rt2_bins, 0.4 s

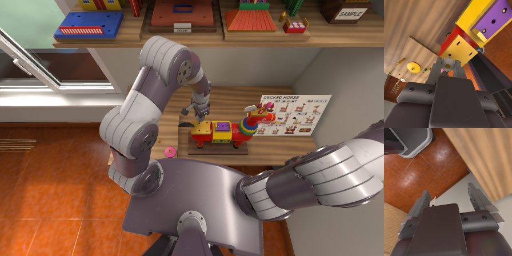R 217 -425 211, 2 -1 -100, 93 -36 2, 94. L 407 40 306, 1 0 -100, -79 -61 -1, 32. Base. Camera 4 7 962, 45 8 -89, 17 -99 0

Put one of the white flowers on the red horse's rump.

0 128 128 128 128 128 128 0 126 126 116 128 128 128 170 128 128 128
